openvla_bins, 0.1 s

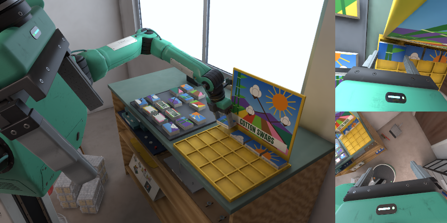R -88 19 274, 41 70 58, 16 57 -81, 110. L 247 39 1097, 34 78 52, 50 32 -80, 74. Base. Camera 673, -5 -86 -51

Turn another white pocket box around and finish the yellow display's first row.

128 128 128 128 128 128 255 130 133 131 130 128 128 167 128 128 128
